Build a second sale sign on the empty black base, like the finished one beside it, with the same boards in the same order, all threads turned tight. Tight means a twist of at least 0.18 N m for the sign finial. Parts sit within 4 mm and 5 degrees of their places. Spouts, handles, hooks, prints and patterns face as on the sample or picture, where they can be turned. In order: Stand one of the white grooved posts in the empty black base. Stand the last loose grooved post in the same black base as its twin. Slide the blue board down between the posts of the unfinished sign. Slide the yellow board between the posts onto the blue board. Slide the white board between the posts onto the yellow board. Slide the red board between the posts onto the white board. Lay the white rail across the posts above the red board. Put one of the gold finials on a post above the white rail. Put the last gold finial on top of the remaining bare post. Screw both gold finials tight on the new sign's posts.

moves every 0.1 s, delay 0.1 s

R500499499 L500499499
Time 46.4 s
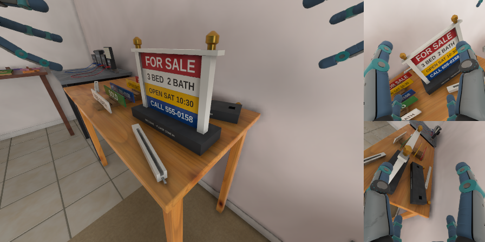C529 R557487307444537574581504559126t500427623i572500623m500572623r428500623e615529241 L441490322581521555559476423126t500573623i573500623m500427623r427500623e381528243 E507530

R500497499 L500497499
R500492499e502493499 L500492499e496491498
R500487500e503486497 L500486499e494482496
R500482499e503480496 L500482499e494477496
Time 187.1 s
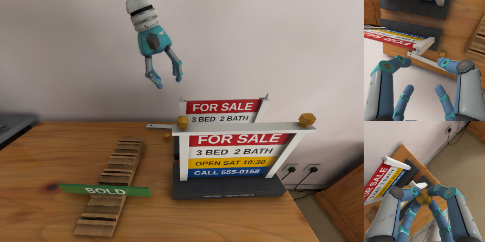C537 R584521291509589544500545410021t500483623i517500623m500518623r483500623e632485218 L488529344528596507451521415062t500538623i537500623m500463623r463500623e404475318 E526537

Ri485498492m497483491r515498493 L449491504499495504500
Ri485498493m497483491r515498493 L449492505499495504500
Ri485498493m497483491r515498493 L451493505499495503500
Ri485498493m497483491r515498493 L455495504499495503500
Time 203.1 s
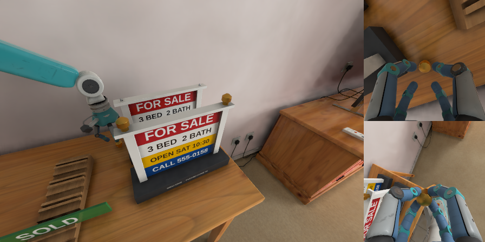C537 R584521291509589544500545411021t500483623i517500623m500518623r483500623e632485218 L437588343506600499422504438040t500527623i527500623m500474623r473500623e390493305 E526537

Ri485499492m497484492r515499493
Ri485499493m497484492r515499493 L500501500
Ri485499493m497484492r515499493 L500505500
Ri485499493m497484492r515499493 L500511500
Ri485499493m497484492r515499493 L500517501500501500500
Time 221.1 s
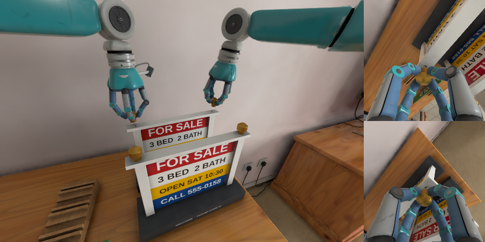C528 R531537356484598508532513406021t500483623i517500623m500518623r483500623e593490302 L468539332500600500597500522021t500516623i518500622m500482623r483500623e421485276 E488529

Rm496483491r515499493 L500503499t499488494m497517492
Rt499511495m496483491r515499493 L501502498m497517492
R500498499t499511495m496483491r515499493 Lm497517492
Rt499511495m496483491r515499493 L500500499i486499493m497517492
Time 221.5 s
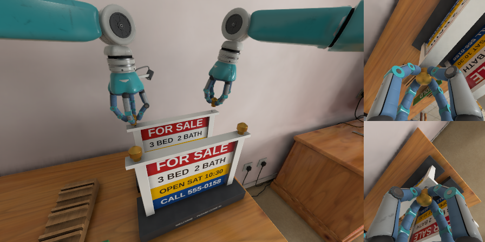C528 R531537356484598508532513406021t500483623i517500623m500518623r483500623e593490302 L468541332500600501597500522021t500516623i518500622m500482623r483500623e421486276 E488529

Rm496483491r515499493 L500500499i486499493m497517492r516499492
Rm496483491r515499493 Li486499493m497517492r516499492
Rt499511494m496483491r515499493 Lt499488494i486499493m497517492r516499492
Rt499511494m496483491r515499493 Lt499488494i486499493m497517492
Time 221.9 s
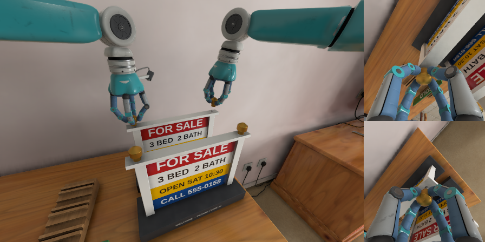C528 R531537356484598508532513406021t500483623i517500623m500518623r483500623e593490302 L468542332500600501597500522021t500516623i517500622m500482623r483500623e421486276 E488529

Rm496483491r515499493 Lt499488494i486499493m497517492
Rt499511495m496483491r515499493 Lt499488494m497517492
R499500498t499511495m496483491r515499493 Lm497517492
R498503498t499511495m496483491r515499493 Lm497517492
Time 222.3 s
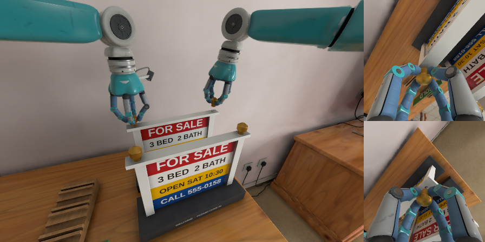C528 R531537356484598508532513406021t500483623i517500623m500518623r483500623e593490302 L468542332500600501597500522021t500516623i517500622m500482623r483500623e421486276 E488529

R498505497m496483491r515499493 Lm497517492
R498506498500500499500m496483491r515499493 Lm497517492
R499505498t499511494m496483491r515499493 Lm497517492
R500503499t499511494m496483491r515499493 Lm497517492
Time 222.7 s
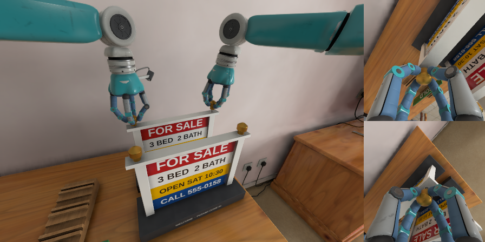C528 R530541356485599508532512406021t500483623i517500623m500518623r483500623e592492302 L468542332500600501597500522021t500516623i517500622m500482623r483500623e421486276 E488529

R501501499i485499492m496483491r515499493 Lm497517492
R500501499t499511495i485499492m496483491r515499493 Lm497517492r517499492
R500501499t499511495m496483491r515499493 Lm497517492
Rt499511495i485499493m496483491r515499493 Lm496517492
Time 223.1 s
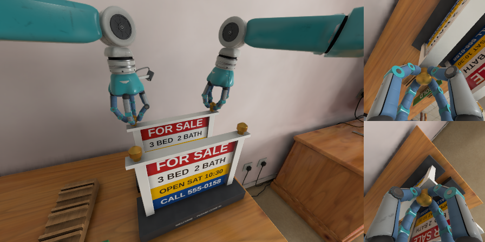C528 R530542356485599508532512406021t500483623i517500623m500518623r483500623e592492302 L468542332500600501597500522021t500516623i517500622m500482623r483500623e421486276 E488529

R500499499t499511495i485499493m496483491r515499493 Lt499488494m496517491
Rt499511495i485499493m496483491r515499493 Lt499488494m496517491
Rm496483491r515499493 Li487499494m496517492
Rm496483491r515499493 Lt499488494m496516492r517499491
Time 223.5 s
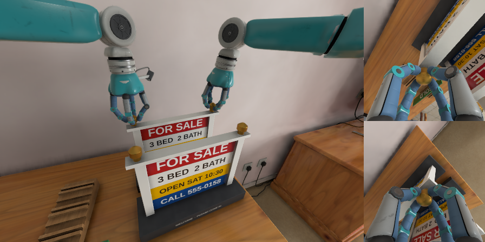C528 R530542356485599508532512406021t500483623i517500623m500518623r483500623e592492302 L468542332500600501597500522021t500516623i517500622m500482623r483500623e421486276 E488529

Rt499508496i489500495m497487494r512500495 Lt499488494m496516492
Rt500503499i496500499m499495499r504500499 Lt499488494m496516492
Rt500499500i501500500m500501500r499500500 Lt499488494m496516492
Rt500498500i502500500m500502500r498500500 Lm496516492
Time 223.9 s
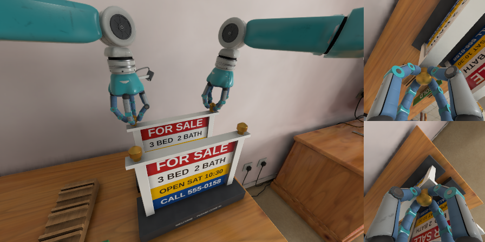C528 R530542356485599508532512406023t500483623i518500623m500519623r482500623e592492302 L468542332500600501597500522021t500516623i518500622m500482623r483500623e421486276 E488529

Rt500497499i503500499m500503499r497500499 Lm496516492
Rt500498500 Lm496516492
Ri502500500 Lm496516492
Rt500499500m500501500r499500500 Lm496516492
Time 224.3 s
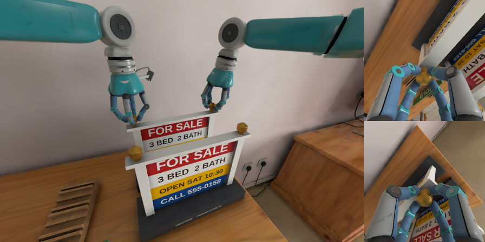C528 R530542356485599508532512406029t500479623i521500622m500521623r479500622e592492302 L468542332500600501597500522021t500516623i518500622m500482623r483500623e421486276 E488529

Rt500499501i501500501r499500501 Lt499489494m496516492
Lt499489494m496516492
Rt500499500i501500500 Lm496516492
R500497499499500498500 Lm496516492
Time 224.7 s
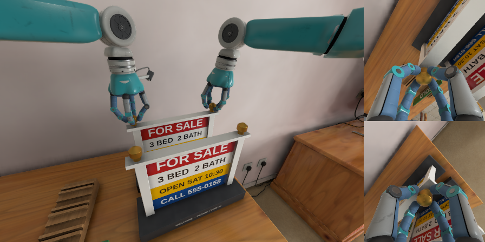C528 R530542356485599508532512406030t500478624i522500623m500522623r478500623e592492302 L468542332500600501597500522021t500516623i518500622m500482623r483500623e421486276 E488529

R500497499498500496500 Lt499488495m496516492
R499497500496500493500 Lt499488495m496516492
R499497500495500491500 Lt499488494m496516492
R499497500496500492500 Lt499488494m496516492
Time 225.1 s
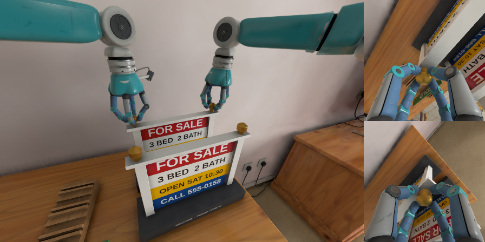C528 R530542356493600503533506406031t500478623i522500623m500522623r478500623e588491303 L468542332500600501597500522021t500516623i518500622m500482623r483500623e421486276 E488529

R500498500497500495500 Lt499488494m496516492r518500490
R500498499498500498500 Lt499489494m496516492
R501498499 Lt499488494m496516492
L500499499t499488494m496516492
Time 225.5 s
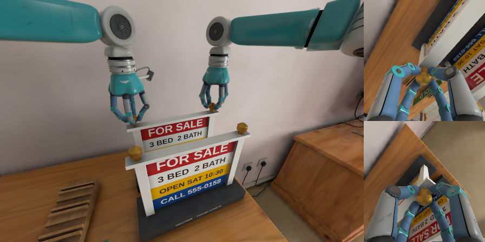C528 R530541356499600499533499406031t500478623i522500623m500522623r478500623e582489305 L468542332500600501597500522021t500516623i518500622m500482623r483500623e421486276 E488529

Lt499488494m496516492r517500491
Rt500504500i496500500m500497500r504500500 Lt499489494m496516492
R500498499500501500500m500496500r505500500 Lt499489494m496516492
R500499499500503500500t500505500i496500500r505500500 L500499499500503500500t499489494m496516492
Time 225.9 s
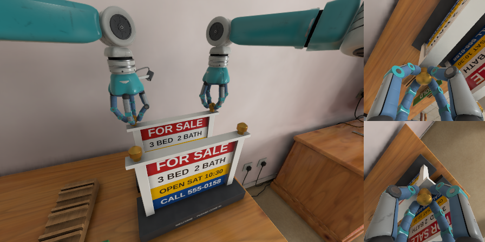C528 R530541356499600499533500406027t500480623i521500623m500521623r479500623e582489305 L468542332500600501597500522021t500516623i518500622m500482623r483500623e421486276 E488529

R500499499500510500500t500502500m500498500r502500499 L500499499500511500500t499488494m496517492r518500490
R500499499500520500500t500503498i495500498m500495498r506500497 L500499499500520500500i486500493m496517491r519500489
R500499499500534499500t500506496i490500495m500490495r511500494 L500499499500533500500t499487493m496518491
R500499499500546499500t500508496i488500494m500488494r513500494 L500499499500545500500t499487493i485500493m496518491
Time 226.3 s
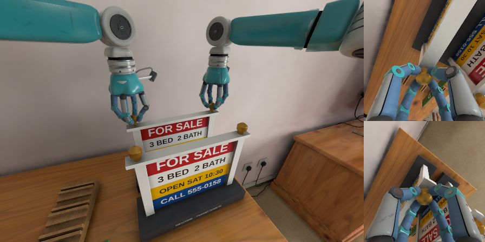C528 R530541356499600499503499400022t500483622i518500622m500518622r482500623e582490305 L468542332500600501600500493021t500516623i518500622m500482623r484500623e421486276 E488529

R500498499500551500500t500507497i489500495r512500495 L500499499500551500500t499487493m496518491r518500490
R500498499500552500500r511500495 L501499499500553500500t499487494m496517491e500495501
R500498499500553500500 L501499499499553500500t499487494m496517492
R500498499500553500500 L500499499499553500500t499487494m496518491
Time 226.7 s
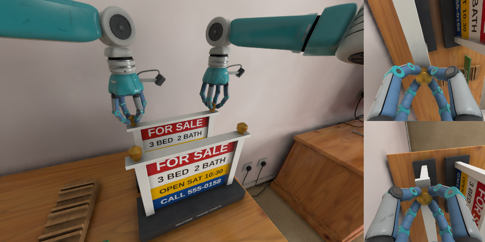C528 R530541356499600499433499426022t500483622i517500622m500518622r483500622e582492304 L468542332500600501566501425021t500516623i518500622m500482623r484500623e421484276 E488529

R500498499500553500500 L500499499500553500500t499488493m496517491
R500498499500553500500 L500499499500553500500t499488494i486500494m496517492r517500491
R500498499500552500500 L500499499500553500500t499488494m496516492
R500499499500552500500 L500500499500552500500t499488494i486500493m496517492r519500490e499496500
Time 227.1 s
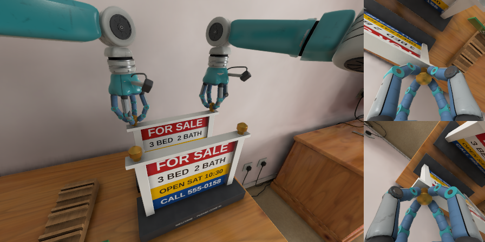C528 R530541356499600500400499495022t500483622i517500622m500518622r483500622e581495303 L468542332500600501494501400021t500516623i518500622m500482623r484500623e421484276 E488529

R500499499500553500500e498503500 L500500499500552500500t499488494m496517492r518500490
R500498499500553500500 L500500499500553500500m496517491
R500498500500553500500 L500500499500553500500t499488493m496517491
R500499499500553500500 L500500499500553500500t499487493m496517491
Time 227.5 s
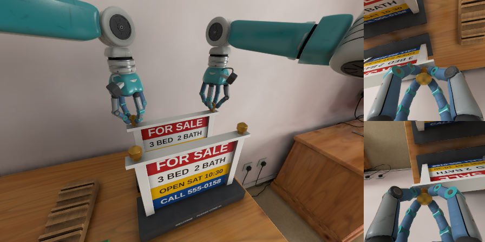C528 R530541356499600500426499567022t500483622i517500622m500518622r483500622e580496303 L468542332501600501426501433021t500516623i518500622m500482623r484500623e421483276 E488529

R500499499500553500500 L500500499500553500500t499487494m496517492
R500499499500552500500 L500500499500552500500t499487494m496517492
R500499499499552500500 L500500499500552500500t499487494m496517492e501497501
R500499499500553500500 L500500499500553500500t499487493m496518491
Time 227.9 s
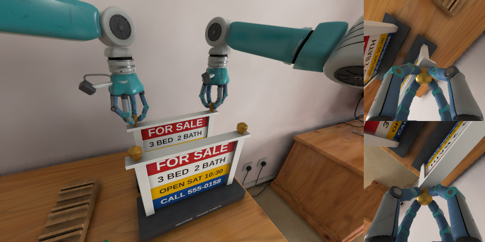C528 R530541356500600500484500599022t500483622i517500622m500518622r483500622e578499302 L468542332501600500400501495021t500516623i518500622m500482623r484500623e421482277 E488529

R500499499500553500500 L500500499500553500500t499487493m496518491
R500499499500553500500 L500500499500553500500t499488493m496517491
R501499500500553500500 L500500499500553500500t499488493m496517491
R500499499500552499500e496504498 L500500499500553500500t499487493m496518491e500497500
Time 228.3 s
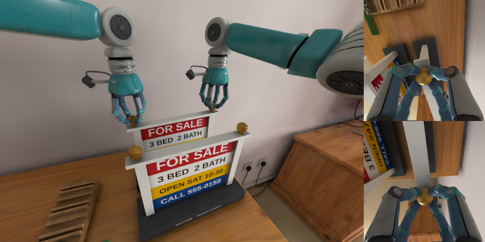C528 R530541356499600500559500581022t500483622i517500622m500518622r483500622e576502301 L468542332500600500426500567021t500516623i518500622m500482623r484500623e421482277 E488529

R500499499500552499500 L500500499500552500500t499487494m496517492
R500499499500553500500 L500500499500552499500t499487494m496517492
R500499499500553500500 L500500499500553499500t499487494m496517492
R500499500500551500500 L500500499500552500500t499487493m496518491
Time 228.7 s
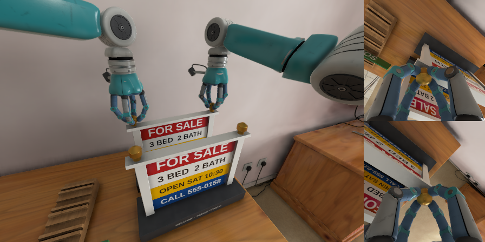C528 R530541356500600499599501516022t500483622i517500622m500518622r483500622e574504300 L468542332500600500495500600021t500516623i518500622m500482623r484500623e421481277 E488529

R500499499500545500500 L500501499500545500500t499487493m496518491e500498500
R500499499501536499500 L500501499500536500500t499487493m496518491
R500499499500521499500 L500500499500521500500t499488493m496517491
R500499500500507500500 Lt499488494m496517492
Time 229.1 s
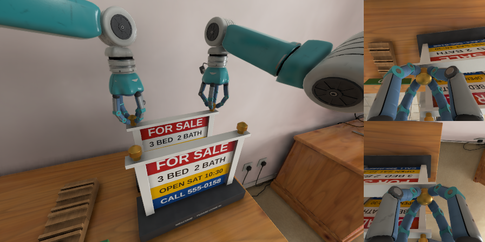C528 R530541356500600499589500455022t500483622i517500622m500518622r483500622e570507299 L468541332500600500554500584021t500516623i518500622m500482623r484500623e422480277 E488529

Lt499488494m496518492
Lt499487494m496517492
Lt499487494m496518492
Lm496518491
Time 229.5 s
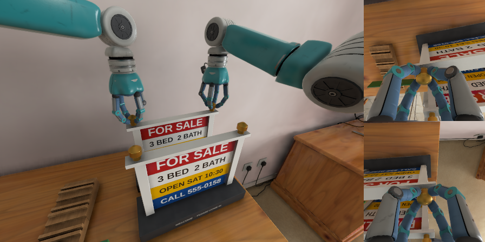C528 R530541357499600499589500455022t500483622i517500622m500518622r483500622e570507299 L468541332500600500555500584021t500516623i518500622m500482623r484500623e422480277 E488529

Lt499487493m496518491
R500500499 Lt499487493m496518491
Lt499488493m496518491
Lt499488493m496518491
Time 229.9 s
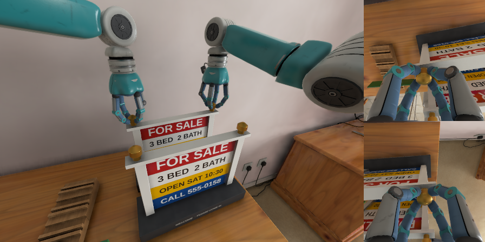C528 R530541357500600500589500455022t500483622i517500622m500518622r483500622e570507299 L468541332500600500555500584021t500516623i518500622m500482623r484500623e422480277 E488529

Rt500508497i488500494m500488495r512500495 Lm496518491r519500489
Rt500509496i486500493m500486494r514500494 Lt499487494m496518492
Rt500504498i493500497m500493497r507500497 Lt500494497i493500497m498509496r510500495
R501500499500499500500t500499500i500500501m500500499r501500500 L500501499500498500500t500500501i499500500m500501500r500500501
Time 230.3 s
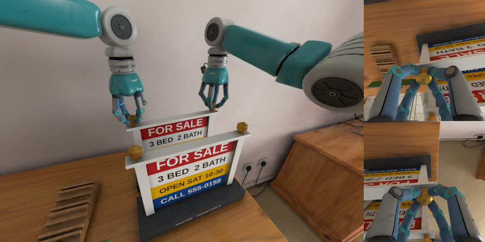C528 R530541356500600500589500455021t500483622i517500622m500518622r483500622e570507299 L468541332500600500555500584021t500516623i518500622m500482623r484500623e422480277 E488529

R501500499500493500500t500498500i502500500m500502500r498500500 L500501499500493500500t500501500i501500500m500499500r499500500
R500500500500485500500t500497500i503500500m500503500r497500500 L500501499500484500500t500502500i503500500m500497500r498500500
R500499500500473500500t500496500i504500500m500503500r496500500 L500501499500471500500t500503499i504500500m500496500r497500499
R500498500500459500500t500497500i503500500m500503500 L500499499501457500500t500505500i505500500m500495500r494500500
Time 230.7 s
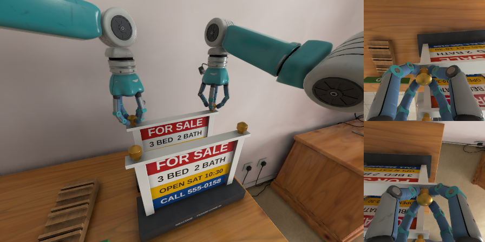C528 R530542356500600499597500476028t500480622i521500622m500521622r480500623e571506299 L468542332500600500533500594027t500519623i521500622m500479623r481500623e422480277 E488529

R500498499500450500500m500501500e509491504 L500498498501448500500t500505500m500497500e499499500
R500498499500447500500t500499500i501500500m500501500r498500500 L500498498500444500500i502500500
R500497499500446501500t500499500i502500500 L500498499500444500500
R500498499500446501500t500498500m500502501r498500500 L501498500500445500500
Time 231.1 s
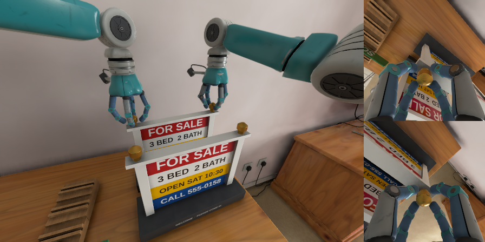C528 R530542357500600500591500541031t500478622i522500623m500522622r477500623e574503300 L468542332500600500465500594034t500524623i524500623m500476623r476500623e421480277 E488529

R500498499500447500500 L500498499500444500500i500500501
R501498499500447500500t500499501 L500498499500444500500e500500500
R500498499500446501500 L500498499500444500500
R500498499500446501500 L500498499500444500500
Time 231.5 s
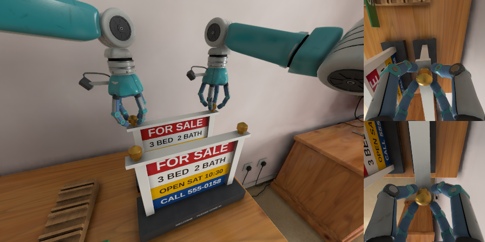C528 R530542356500600500534500594035t500476623i524500623m500524623r476500623e576501301 L468542332501600500408501538035t500524623i524500623m500476623r476500623e421482277 E488529

R501499499500447500500 L501499499500445501500
R500498499500447500500i501500501 L500499499500445501500e501501500
R500498499500446500500 L500499499500444500500
R500498499500446500500 L500498499501444500500
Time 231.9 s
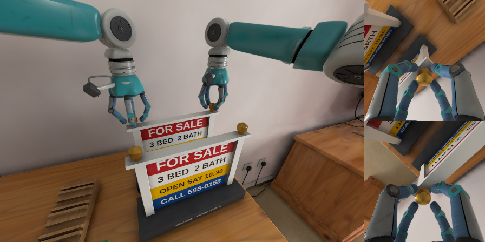C528 R530542356500600500448500585035t500476623i525500623m500524623r476500623e579498302 L468542332500600500414501449035t500524623i524500624m500476623r476500623e421483276 E488529

R500499499500446500500 L500498499500444500500
R500498499500447501500 L500498499500445500500e500501500
R501498499500447501500 L501499499500445500500
R501498499501446500500 L501498499500444500500
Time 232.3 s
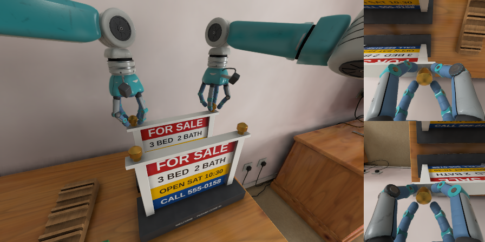C528 R530542356499600500402499522035t500476623i525500624m500524623r476500623e580495303 L468542332500600501479501402035t500524623i524500624m500476623r476500623e421483276 E488529

R500498499501446500500 L500499499500444500500e500501500
R500498499500446500500 L500498499500444500500
R500498499500447500500e502492502 L500498499500444500500
R500499499500447500500 L501498499500445500500
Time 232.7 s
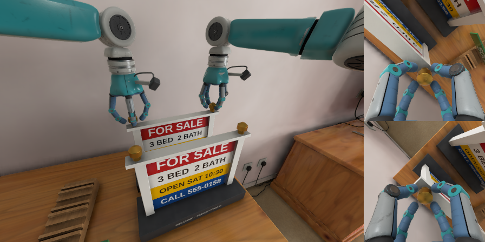C528 R530541356499600500411499454035t500476623i525500624m500524623r476500623e581493304 L468542332501600500550500413035t500524623i524500624m500476623r476500623e421484276 E488529

R500499499500446500500 L500498499500445501500
R500498499500446500500 L500499499500444501500
R500498499500447500500 L501499499501444500500
R501498499501447500500 L500499499501444500500e500503500
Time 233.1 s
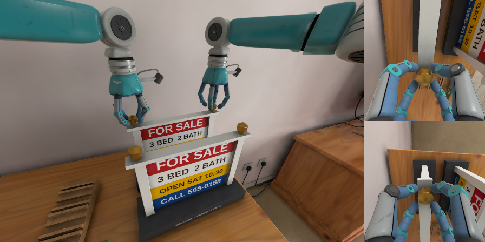C528 R530541356500600499471499404035t500476623i525500624m500524623r476500623e581491304 L468542332500600500598500478035t500524623i524500624m500476623r476500623e422486276 E488529

R501498499500450501500 L500498499500449500500
R500498499500458501500 L500498499500457500500
R500499499500471500500 L500498499500470500500
R500498499500486500500 L500498499500486500500
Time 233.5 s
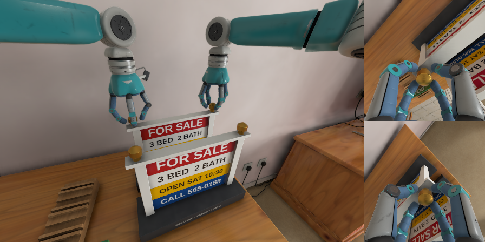C528 R530541356499600499537500407035t500476623i525500624m500524623r476500623e582489305 L468542332500600500589500545035t500524623i524500624m500476623r476500623e422487276 E488529

L500499499500496500500
hold
hold
R500499499501501500500t500506500i494500500m500495500r504500500 L500498499500502500500t500495500i494500500m500505500r506500500
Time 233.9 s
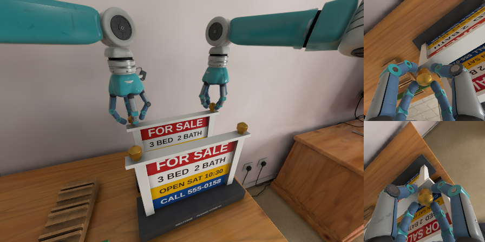C528 R530541356499600499543499410035t500476623i525500624m500524623r476500623e582489305 L468542332500600500585500552035t500524623i524500624m500476623r476500623e422488276 E488529

R500499499501504500500 L501498498500504500500
R500499499500511500500t500506500i494500500m500495500r504500500 L501498499500511500500t500495500i494500500m500505500r506500500
R500498499500520500500t500504500i495500500m500495500r505500500 L500499499500520500500t500497500i497500499e499497500
R500499499500534500500t500501500m500499500 L500499499500535500500t500497498i493500497m500506497r506500497
